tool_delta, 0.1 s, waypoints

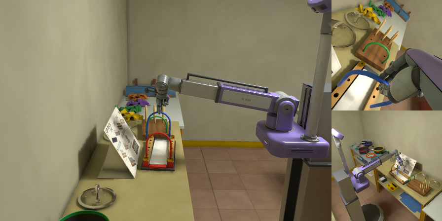R -25 552 1778, -1 100 1, 2 -1 100, 6, tips 15 37 122, 24 58 122, 7 58 123, -8 28 64, -17 31 57. Base. Camera 1659, 1 29 96, 100 -2 0

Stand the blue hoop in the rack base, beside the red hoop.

R493446521501500500494t501515494i499494498m499491496r500500498l501500501 B500499500
